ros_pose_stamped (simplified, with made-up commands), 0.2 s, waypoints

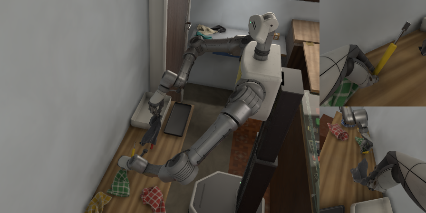R 544 18 208, 0 0 -100, 50 87 0, 0, tips 17 40 135, 25 53 135, 6 53 136, -11 51 132. L 624 294 26, -5 -37 -93, -99 13 0, 0, tips 16 -37 134, 17 -59 135, 7 -48 68, -11 -47 60. Base. Camera 178 1222 1371, 21 -72 -66, -96 -29 1
right_pose: {position: {x: 0.5435, y: 0.0177, z: 0.2083}, orientation: {x: -0.258, y: -0.966, z: 0.000, w: 0.001}}
right_gripper: {position: 0.0000}
right_thumb: {thumb_x: 0.0168, thumb_y: 0.0404, thumb_z: 0.1349}
right_index: {index_x: 0.0246, index_y: 0.0527, index_z: 0.1352}
right_middle: {middle_x: 0.0063, middle_y: 0.0526, middle_z: 0.1364}
right_ring: {ring_x: -0.0111, ring_y: 0.0512, ring_z: 0.1317}
left_pose: {position: {x: 0.6243, y: 0.2943, z: 0.0259}, orientation: {x: 0.647, y: -0.739, z: 0.125, w: 0.142}}
left_gripper: {position: 0.0005}
left_thumb: {thumb_x: 0.0164, thumb_y: -0.0373, thumb_z: 0.1340}
left_index: {index_x: 0.0175, index_y: -0.0594, index_z: 0.1352}
left_middle: {middle_x: 0.0069, middle_y: -0.0484, middle_z: 0.0681}
left_ring: {ring_x: -0.0113, ring_y: -0.0465, ring_z: 0.0602}
base: {forward: 0.0000, left: 0.0000, turn_left: 0.000}

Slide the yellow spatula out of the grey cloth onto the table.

right_pose: {position: {x: 0.5439, y: 0.0137, z: 0.2074}, orientation: {x: -0.256, y: -0.967, z: 0.001, w: 0.001}}
right_gripper: {position: 0.0001}
right_thumb: {thumb_x: 0.0196, thumb_y: 0.0643, thumb_z: 0.1250}
right_index: {index_x: 0.0216, index_y: 0.0409, index_z: 0.1304}
right_middle: {middle_x: 0.0057, middle_y: 0.0448, middle_z: 0.1323}
left_pose: {position: {x: 0.6254, y: 0.2972, z: 0.0266}, orientation: {x: 0.646, y: -0.738, z: 0.129, w: 0.145}}
left_thumb: {thumb_x: 0.0186, thumb_y: -0.0597, thumb_z: 0.1252}
left_index: {index_x: 0.0215, index_y: -0.0377, index_z: 0.1257}
left_middle: {middle_x: 0.0068, middle_y: -0.0478, middle_z: 0.0683}
left_ring: {ring_x: -0.0112, ring_y: -0.0451, ring_z: 0.0618}
